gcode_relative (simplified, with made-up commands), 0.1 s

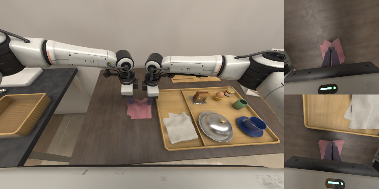R 456 -44 894, 0 1 -100, -100 -4 0, 3. L 452 64 909, 1 0 -100, 100 4 1, 5. Base. Head 0 52. Camera 145 0 1360, 62 0 -78, 0 -100 0

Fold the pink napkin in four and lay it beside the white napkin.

T1 G91 G1 X-0.1 Y-0.1 Z8.8 A0.0 B0.0 C0.0 S0.0
T2 G91 G1 X-0.1 Y0.2 Z8.7 A0.0 B0.0 C0.0 S1.3
